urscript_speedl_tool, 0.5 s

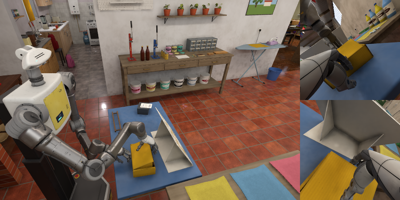R -28 930 799, -25 97 -3, 96 26 12, 99, tips 9 -10 133, 24 99 138, 6 112 136, -11 113 131. L -180 1004 760, 41 91 2, -91 41 -4, 38, tips 14 -26 134, 25 -76 135, 7 -83 136, -11 -76 132. Base. Camera 1821, 0 54 84, 100 0 0

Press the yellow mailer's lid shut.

speedl(in_tool([0.000, 0.068, 0.028, -0.24, 0.01, -0.01]), a=5) # right
rq_move(0) # right
set_thumb([0.000, 0.000, 0.000]) # right
set_index([0.001, 0.028, -0.006]) # right
set_middle([0.000, 0.000, 0.000]) # right
set_ring([0.000, 0.000, 0.000]) # right
speedl(in_tool([-0.148, 0.010, -0.106, -0.22, 0.01, 0.01]), a=5) # left
rq_move(170) # left
set_thumb([0.000, 0.000, 0.000]) # left
set_index([0.000, 0.000, 0.000]) # left
set_middle([0.000, 0.019, -0.002]) # left
set_ring([0.000, 0.000, 0.000]) # left
set_base([0.000, 0.000, 0.000])
